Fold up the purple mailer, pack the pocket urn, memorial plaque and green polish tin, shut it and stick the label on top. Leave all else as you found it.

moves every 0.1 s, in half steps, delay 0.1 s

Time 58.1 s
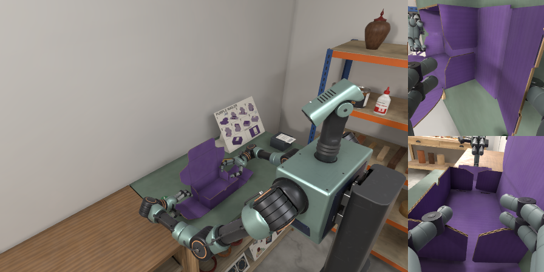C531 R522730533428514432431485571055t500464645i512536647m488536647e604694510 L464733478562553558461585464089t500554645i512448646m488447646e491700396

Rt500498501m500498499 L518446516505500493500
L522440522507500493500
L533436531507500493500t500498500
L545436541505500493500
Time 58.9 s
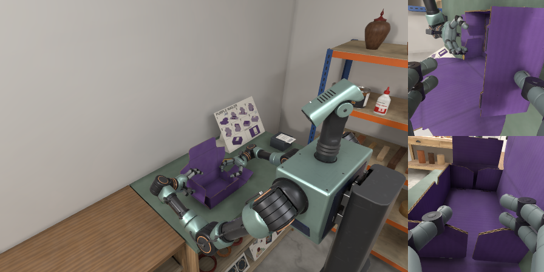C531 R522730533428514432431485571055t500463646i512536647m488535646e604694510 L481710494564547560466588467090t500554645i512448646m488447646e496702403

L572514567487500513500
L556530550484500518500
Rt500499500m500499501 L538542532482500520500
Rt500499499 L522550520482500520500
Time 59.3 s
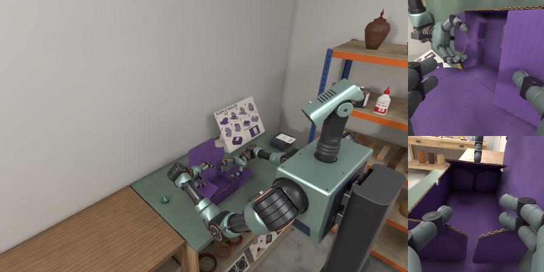C531 R522730533428514432431485571055t500464646i512536647m488535646e604694510 L494714507558560555456580459088t500552646i512448646m488447646e508703416

L502516502491500509500
L476450479507500491500t500502500
Rt500498500 L449410453518500482500
L431408435522500478500t500503499
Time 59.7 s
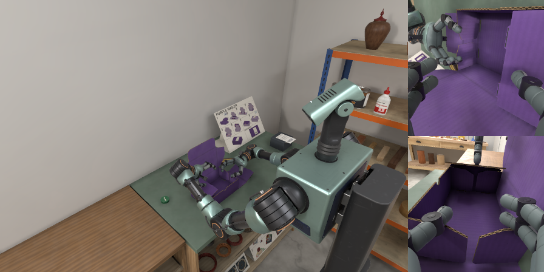C531 R523730534428513432431485571055t500464645i512536647m488536647e604694510 L493711505557562553455578457087t500552646i512448646m488447646e510703419

L424436426518500480500
L415462421514500484500
Rm500498500 L419494424509500489500
Rt500498501m500498499 L431522435506500495500
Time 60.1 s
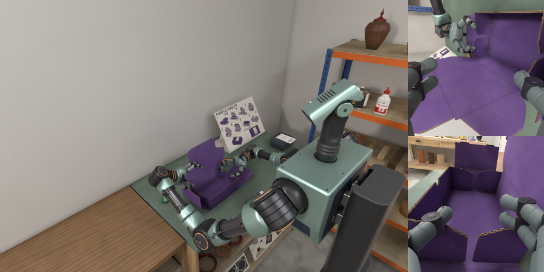C531 R522730533428514432431485571055t500464645i512536647m488536647e604694510 L476700490564549560465587467089t500554645i512448646m488447646e493699404

L444554446
Rm500498499 L455582457
L473602475
Rt500498500 L500612500
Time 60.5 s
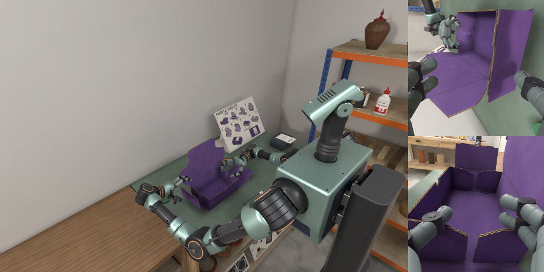C531 R522730533428514432431485571055t500464646i512536647m488535646e604694510 L464713479564547561466589468089t500554645i512448646m488447646e487698394

L529602525
L547574543496500502500
Rt500498500 L551530547496500504500
Rm500499501 L543478540
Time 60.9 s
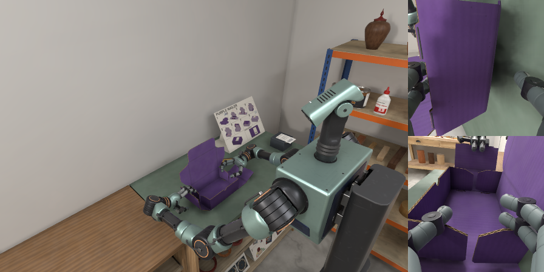C531 R522730533428514432431485571055t500463646i512536647m488535646e604694510 L470732485565547560466588467089t500554645i512448646m488447646e493702398

L536454532500500500500
L535454530504500496500
L538464534507500493500
L538474536509500491500
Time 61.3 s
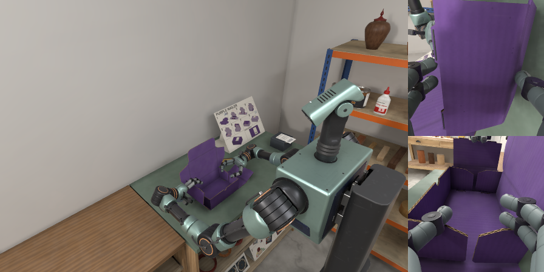C531 R522730533428514432431485571055t500463645i512536647m488536647e604694510 L478724492565546561466589469090t500555645i512448646m488447646e498704401

L531484529507500491500t500499501
L516494514t500498501
hold
hold
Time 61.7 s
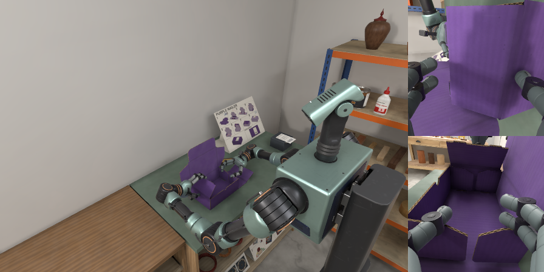C531 R522730533428514432431485571055t500463645i512536647m488535647e604694510 L483721497567541562470591472091t500555646i512448646m488447646e501705404

Lt500497500
L502498502
L502500502500500500500t500492500i500507500m500507500
Rm500498499 L504506504496500504500t500488500i500512500m500513500
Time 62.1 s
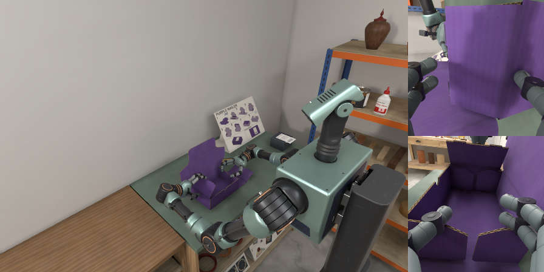C531 R522730533428514432431485571055t500463645i512536647m488535647e604694510 L483721497567541562470591472089t500554645i512448646m488447646e501705404

L507514505493500507500i500512500m500513500
L507520505491500509500t500491500i500512500m500512500
L507524505489500513500i500512500m500512500
Rm500499500 L509526507488500515500t500494500i500512500m500512500
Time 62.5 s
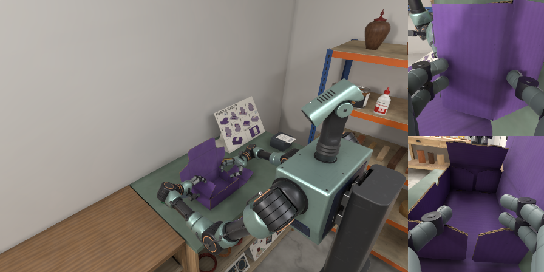C531 R522730533428514432431485571055t500463645i512536647m488535646e604694510 L483725497564549560465587467065t500544645i512462646m488462646e502705405

L509530507486500516500t500492500i500512500m500512500
L507532505484500516500t500503501i500512500m500512500
L507530505484500516500t500499501i500501500m500501500
L507526505484500516500t500496500i500500499m500500499
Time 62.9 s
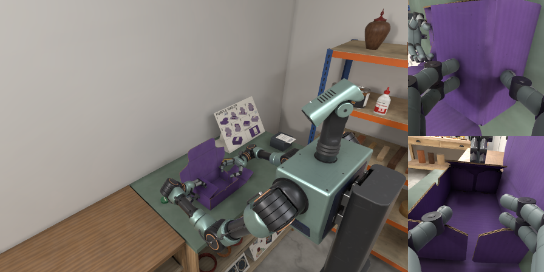C531 R522730533428514432431485571055t500463645i512536647m488535646e604694510 L484731497557562554454578458048t500539645i512474647m488474647e504705408

Rm500499501 L504522502482500518500t500490499i500501499m500501499
L504522502482500518500
L504520502480500520500i500505500m500504500
L506520503480500520500i500506499m500506499
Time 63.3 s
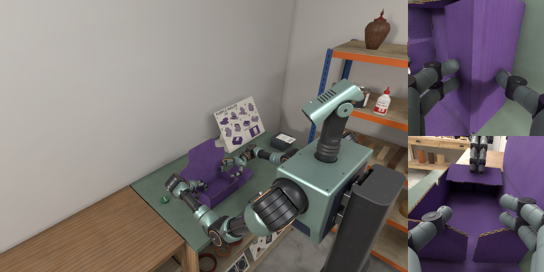C531 R522730533428514432431485571055t500464645i512536647m488536647e604694510 L484735497548575545445566449041t500531644i512473646m488474646e507705412

Rm500498500 L506520503480500520500
L504518502478500520500t500498500i500505499m500505499
L502516500478500520500t500497500i500503500m500503500
L502516498480500520500t500497500i500503500m500503500
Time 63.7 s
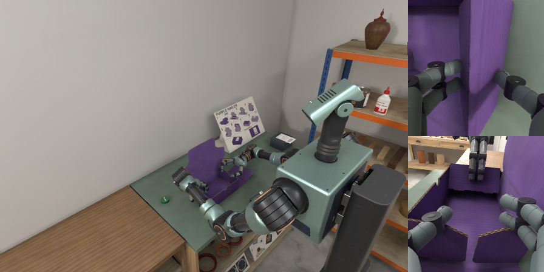C531 R522730533428514432431485571055t500463645i512536647m488536647e604694510 L484738498536587533436549441035t500530644i512478645m488478645e513705418

L500516498480500522500t500496500i500504500m500504500
L500512500482500520500t500495500i500505500m500505500
L500508500486500516500t500494499i500506499m500505499
Rm500498499 Lt500494499i500506499m500506499
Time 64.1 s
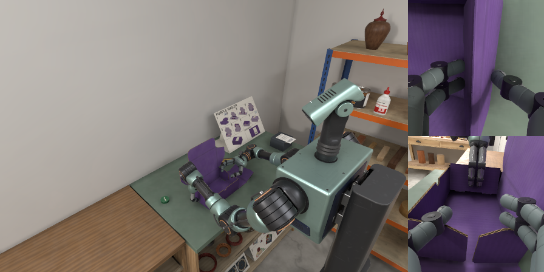C531 R522730533428513432431485571055t500463645i512536647m488536647e604694510 L484741497522595521430531435027t500525644i512481646m488481645e518703423

Lt500493499i500507499m500507499
Rm500498499 L500502498t500493498i500507499m500507499
Lt500492498i500508498m500508498
Rt500499501m500498500 L500502500498500500500t500490498i500509498m500509498
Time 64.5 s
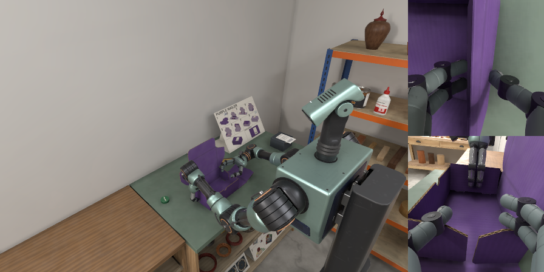C531 R522730533428513432431485571055t500463645i512536647m488535646e604694510 L484741497520596519430528435021t500522644i512484646m488484645e520703425

R506506495t500492501i500505500m500504501 L500502498t500490497i500509497
R506492495m500506501 L498500496502500498500t500489496i500510497m500510497
R492480483t500491500m500506500 L495502492505500493500t500488496i500511497m500511497
R461476454502500500500t500493499m500505500 L493500491513500487500t500487496i500511496m500511496
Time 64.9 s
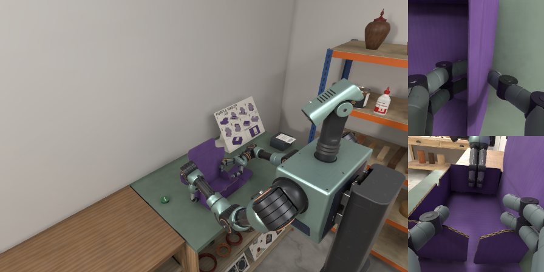C531 R522730533428514432431486571064t500458646i512539647m488538647e605696509 L484742497521596519430529435018t500520644i512485646m488486646e519703424

R430480429504500502500t500500499m500502500 L491498491518498482500i500512496m500512496
R421484420504500502500t500503500 L491498489518498482500t500487496i500514495m500514495
R419488418504500502500t500504500 L493500491514500484500
R419490420506500501500 L495500494509500491500t500485495i500515494m500515494
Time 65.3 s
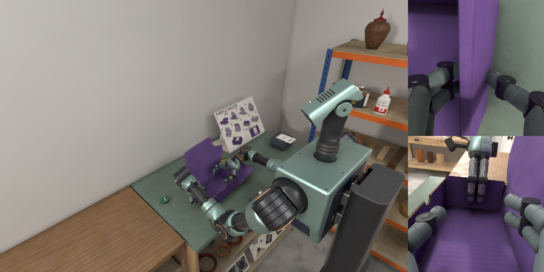C531 R508726519428515432431484570067t500456646i512540647m488541647e601702499 L482742496532590530435544438015t500518644i512486646m488486646e514705419

R421492424 L500502496500500500500t500485494i500516493m500516493
R426492428504500502500 L502502498491500511500
R432494431504498502500 L504502502484500518500t500484494i500517493m500517493
R450502447 L504502502484500518500t500484494i500517493m500517493
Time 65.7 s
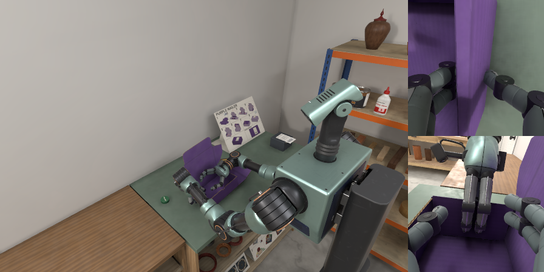C531 R491725503428517433431481569066t500458646i512540647m488541647e591702489 L481742495529591528433541438011t500516643i512488646m488488646e514705418

R466506465 L504502502486500516500
R484504484 Li500517492m500517492
hold
hold
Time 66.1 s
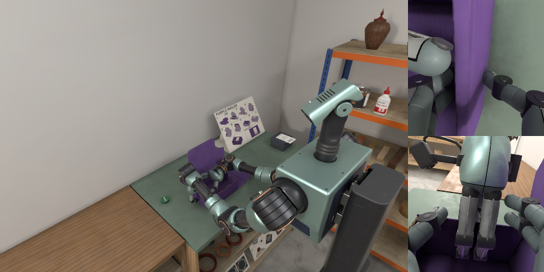C531 R484726497428517432430481569066t500458646i512540647m488541647e586700486 L482743495521596520430529435007t500514643i512490645m488490645e518704423

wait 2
R502504498
R500510496
R500514496 L502504498
R500518498 L502508498
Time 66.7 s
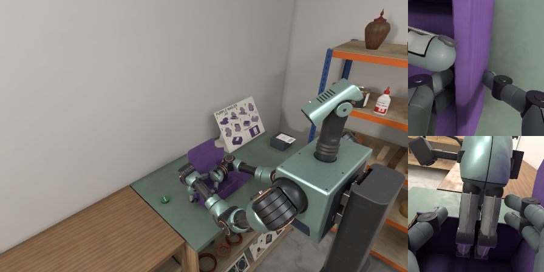C531 R484727497428517432430481569066t500458646i512540647m488541647e586700486 L482743495521596520430529435007t500514643i512491645m488491645e518704423

R502526500502502500500 L502510500
R502532500 L504512502
R502536502t500499500 L504516502
R500540502 L504518502
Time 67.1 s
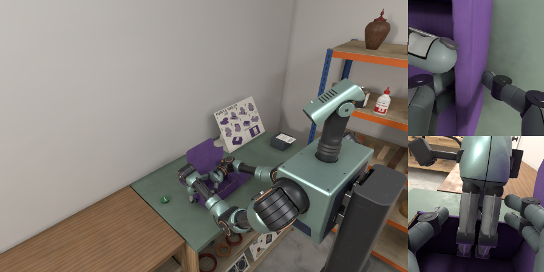C531 R484727496428515432430482569064t500459645i512540647m488541647e585698487 L481743495520596521430529435004t500513642i512493644m488492644e518704422

R502542502t500498500 L504520502
R502542504 L504522502
R502542504t500497501 L504522502t500489497
R502542504 L504524502
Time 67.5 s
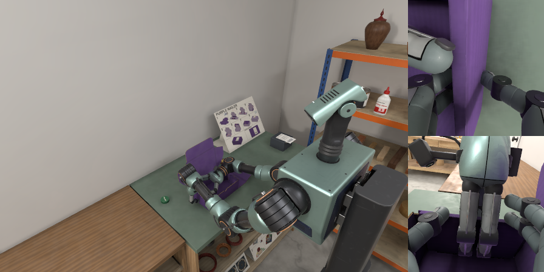C531 R484728496429514431430484569064t500460645i512540647m488541647e584696489 L481744495520596521430529435003t500512641i512492645m488492645e517704422

Rt500496501 Lt500487495i500513494m500513494
Rt500496501
hold
Rt500495501
L504520502t500491497i500510496m500510496
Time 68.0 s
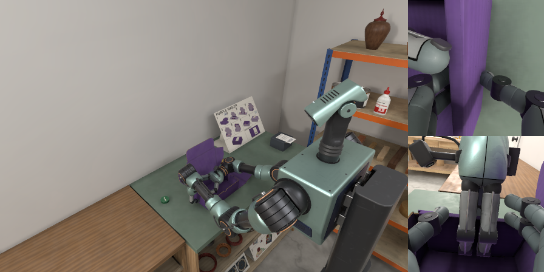C531 R484728497429514431430484570064t500460645i512540647m488541647e584696489 L481744495520596521430529435003t500511641i512491645m488491645e517704422

L504514502t500497499i500504499m500504499
Rt500495501 L504508502t500501500i500499500m500499500
L504500502t500502500i500498500m500498500
R502538500 L504494502t500503501i500497500m500497500
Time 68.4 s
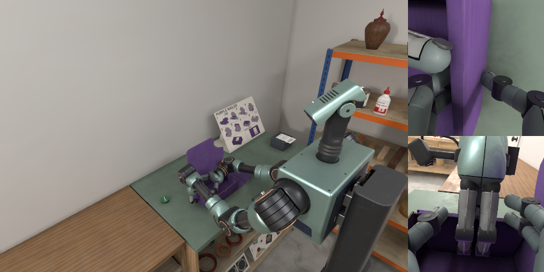C531 R484728497429514431430485570066t500458646i512540647m488541647e584696489 L482744495520596520430529435006t500513641i512490645m488490645e517704422

R502526496512502501500 Lt500503500i500496500m500496500
R502510496510502499500 Lt500508502i500490501m500490501
R502492496506502497500 Lt500511503i500490501m500490501
R504478498504502498500t500496500 Lt500512504i500492501
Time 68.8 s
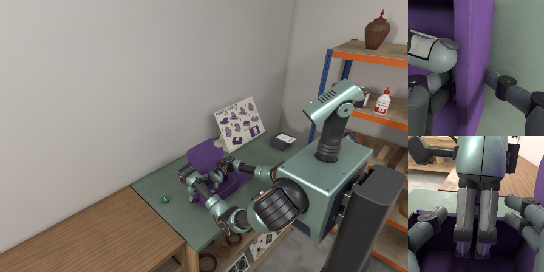C531 R484728497429516432430486570067t500457646i512540647m488541647e585698488 L482743495521596520430529435019t500520642i512484646m488483646e518704423

R504474498t500498500 Lt500504502
R506486495t500502499 Lt500498501m500498500
Rt500503499
Rt500503499 Li500499500
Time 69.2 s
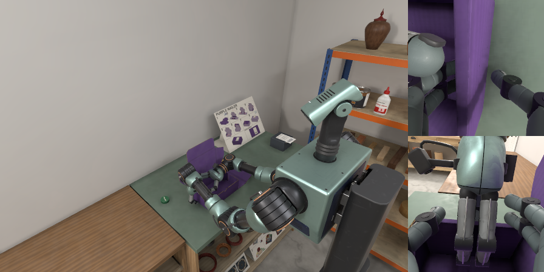C531 R484725497428518432430486570068t500456646i512540647m488541647e586700485 L482743495521596520430529435031t500526645i512478646m488478646e518704422

L500500500
hold
hold
L500498498
hold
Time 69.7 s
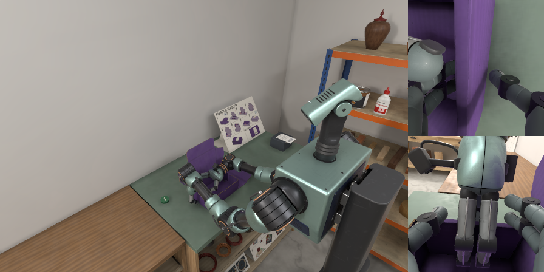C531 R484725497428518433430486570066t500458645i512540647m488541647e586700485 L482743495521596520430529435030t500524645i512477646m488477646e518704422

hold
hold
R545486525 L500496496t500507500i500493500m500493500
R588472551 L499492494504500498500
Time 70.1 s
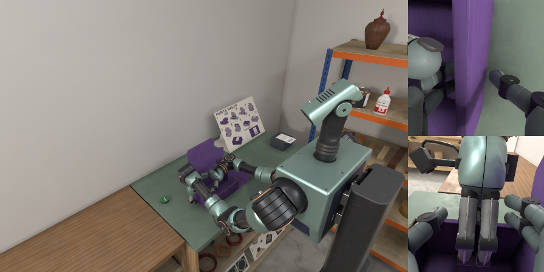C531 R485725497428518432430486570066t500458645i512540647m488541647e586700485 L481743495521596520430529435030t500524645i512477646m488477646e518704422

R609466561502500502500 L502480496507500493500
R603464559509496507500m500499500 L502466498509500491500t500502500
R593464562526486513500 L498448496513500487500
R579464564545478521500 L500432498516498480500
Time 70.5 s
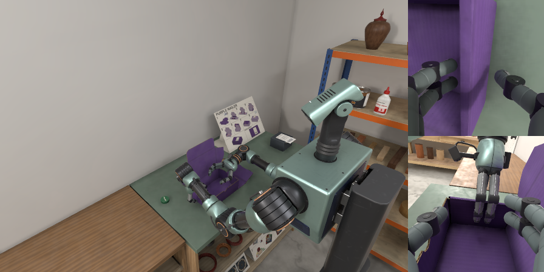C531 R507718511429520432430479568066t500458645i512540647m488541647e600707489 L481737495526593526432537436043t500531645i512471646m488471646e515704421

R565466559553472528500 L504418504519490470500
R559466558560470530500 L513410511516478460500
R558466556562470530500 L528438521497460458500
R556468552560472530500 L540478532480448462500
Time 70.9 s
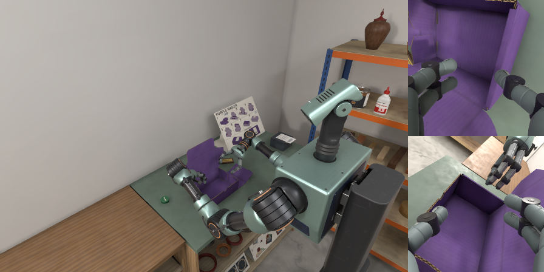C531 R521711525438535430427442536066t500458645i512540647m488541647e606702501 L483720497543581540452558434043t500531645i512470646m488471646e507702418

R558470554560472530500 L545494539472442463500
R558468554560470530500 L545498539468440461500
R556470554560470530500 L542514536468440461500
R557478558559472528500 L542534536468440461500
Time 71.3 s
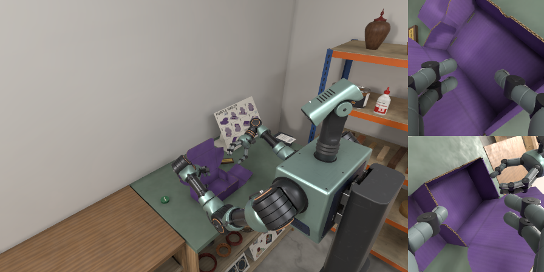C531 R534705537442552437440421490066t500458645i512540647m488541647e611697510 L493719506548577542501547412043t500531645i512470646m488471646e511701423

R557514564545480521500 L542558536468440463500
R554550571530486515500 L542578534470442465500
R546578569515492508500 L533598525477456472500
R537584562 L520608516486470481500
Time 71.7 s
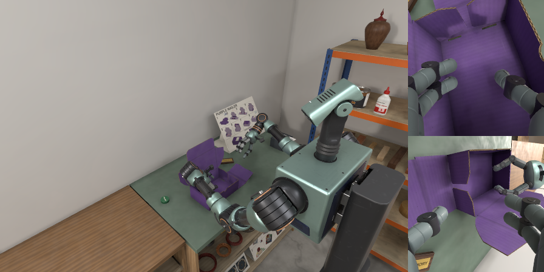C531 R546711552442561446455421459066t500458645i512540647m488541647e619694516 L501733514550574545548520415043t500531645i512470646m488471646e519703424

R520554534 L509574505493486491500
R507518509 L502534498
L499512494500498502500
R500498496 L499516494
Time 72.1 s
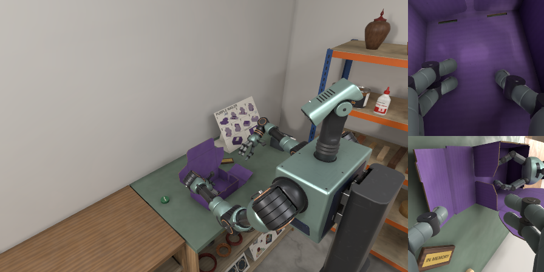C531 R550721559442561446456421458066t500458645i512540647m488541647e619690519 L503746516550573546557512419043t500530645i512470646m488471646e521704424

hold
L498516496m500501501
R498500500
Lt500501501m500501501
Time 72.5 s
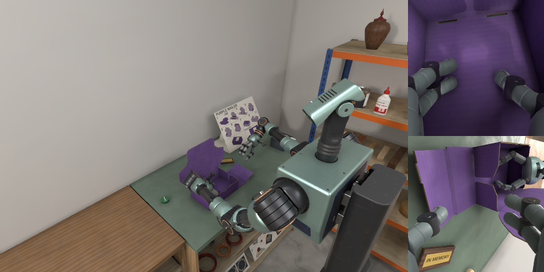C531 R550721558442561446455421458066t500458645i512540647m488541647e619690519 L503746515550573547558512419043t500530645i512470646m488470646e521704424

Lt500501501
hold
hold
R496500500
Lt500501501
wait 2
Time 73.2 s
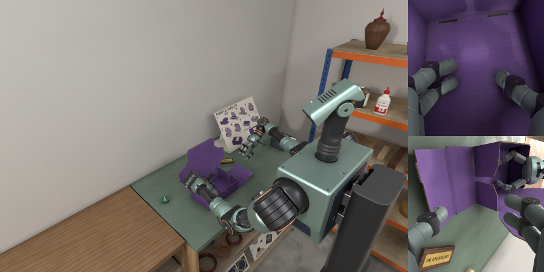C531 R550721559442561446455421458066t500458645i512540647m488541647e619690519 L503746516550573547558512419043t500530645i512470646m488471647e521704424

R500542500t500492500i500509500m500508500
R500580498t500488500i500512500m500512500
R493576493496500504500t500490500 L500518496
R487550487493500507500
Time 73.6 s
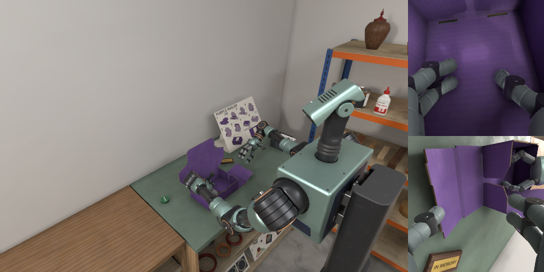C531 R550730558442561446455421458078t500452645i512547647m488547647e617690518 L503746515550573547558512419043t500530645i512470646m488471647e521704424

R478526480493500507500
R471508475495500507500 Lt500501501
R471500473
R475494477498502502500
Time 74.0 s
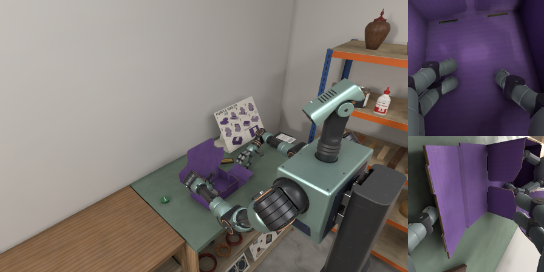C531 R546736555439555443460417462088t500447645i512552647m488552647e614691517 L503746516550573547558512419043t500531645i512470646m488471647e521704424

R482484484498502502500
R489472489496500502500
R489458491494500505500
R487450487495500507500
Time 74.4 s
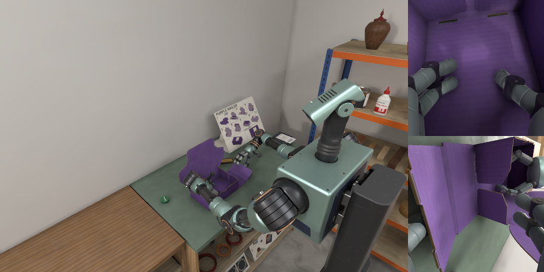C531 R542733551438553442461415464089t500446645i512552647m488552647e615694515 L503746516550573547558512419043t500531646i512470646m488471647e521704424

R480442480495500507500
R471438475493500507500 Lm500499500
R460434464
R451438455496498504500
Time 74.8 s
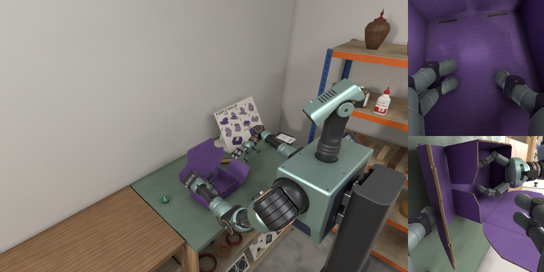C531 R537721547435548440465412467090t500445645i512552647m488552647e615696513 L503746516550573547558512419043t500530646i512470646m488471647e521704424

R440448444498498502500t500502501
R428460433502500498500 L500518496500500502500
R422482426505500493500t500503501 Lt500502501
R422504426511500489500t500503500
